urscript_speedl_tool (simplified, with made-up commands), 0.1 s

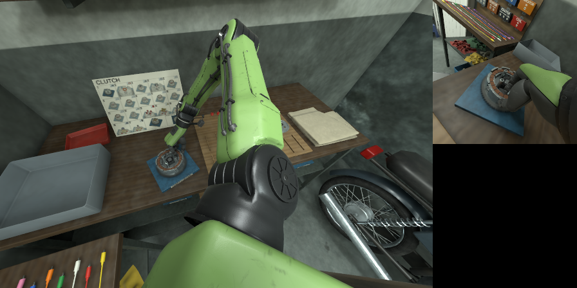R -172 557 380, 6 99 -14, -81 -4 -59, 4, tips 15 33 124, 16 59 126, 6 45 63, -10 43 56. Base. Head -66 52. Camera 629, 0 79 61, 100 0 0

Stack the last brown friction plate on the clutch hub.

speedl(in_tool([0.000, 0.000, 0.000, 0.00, 0.00, 0.00]), a=5)
rq_move(255)
set_thumb([-0.005, -0.057, 0.019])
set_index([-0.011, 0.054, 0.017])
set_middle([0.000, 0.000, 0.000])
set_ring([0.000, 0.000, 0.000])
set_base([0.000, 0.000, 0.00])
set_head([0.00, 0.00])
